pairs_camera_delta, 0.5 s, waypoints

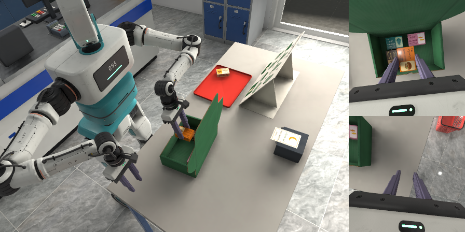R -156 268 984, 27 69 67, -47 70 -53, 40. L 44 72 1137, 33 70 64, -46 71 -54, 51. Base. Camera 1818, -12 -65 -75

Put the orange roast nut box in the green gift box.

R: position x=+0 y=+0 z=+0 | L: position x=+8 y=+43 z=+50 grip=-14 | base forward=+0 left=+0 turn_left=+0.0
